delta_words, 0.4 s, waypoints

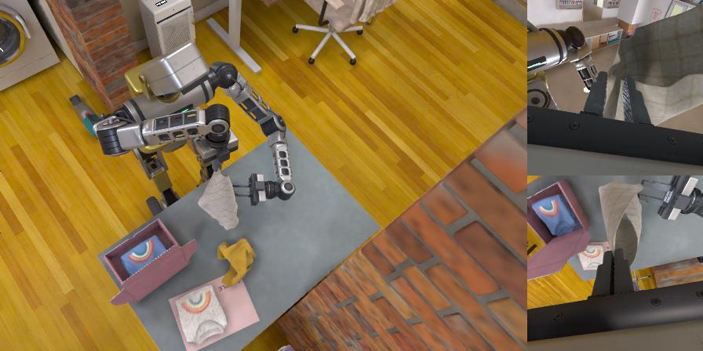R -47 1109 539, -2 98 -17, 85 11 51, 2. L -1 1378 580, -98 -20 -9, 9 0 -100, 21. Base. Camera 1546, 8 90 42, 100 -8 0

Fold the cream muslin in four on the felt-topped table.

R right 0 tipaway 0 close 2 L left 5 up 2 away 1 B500500500
